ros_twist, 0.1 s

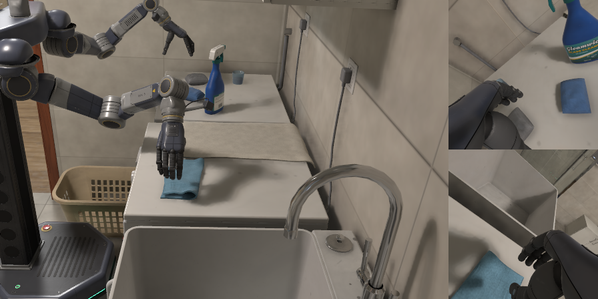R 560 -392 78, 1 -3 -100, 0 -100 3, 37, tips 15 22 124, 21 73 125, 4 74 125, -13 74 121, -28 76 110. L 516 446 178, 0 0 -100, -100 0 0, 96, tips 15 12 123, 21 -106 124, 4 -106 125, -13 -107 122, -28 -104 102. Camera 620 -1495 744, 6 88 -47, 100 -4 5

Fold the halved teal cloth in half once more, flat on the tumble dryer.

right_twist: {linear: {x: -0.022, y: 0.060, z: 0.005}, angular: {x: -0.42, y: -0.08, z: 0.77}}
right_gripper: {position: 0.032}
right_thumb: {thumb_x: 0.002, thumb_y: 0.052, thumb_z: -0.001}
right_index: {index_x: 0.000, index_y: -0.029, index_z: -0.002}
right_middle: {middle_x: 0.000, middle_y: -0.017, middle_z: -0.002}
right_ring: {ring_x: 0.000, ring_y: 0.000, ring_z: 0.000}
right_little: {little_x: 0.000, little_y: 0.000, little_z: 0.000}
left_twist: {linear: {x: 0.000, y: 0.000, z: 0.000}, angular: {x: 0.00, y: 0.00, z: 0.00}}
left_gripper: {position: 0.096}
left_thumb: {thumb_x: 0.000, thumb_y: 0.000, thumb_z: 0.000}
left_index: {index_x: 0.000, index_y: 0.000, index_z: 0.000}
left_middle: {middle_x: 0.000, middle_y: 0.000, middle_z: 0.000}
left_ring: {ring_x: 0.000, ring_y: 0.000, ring_z: 0.000}
left_little: {little_x: 0.000, little_y: 0.000, little_z: 0.000}
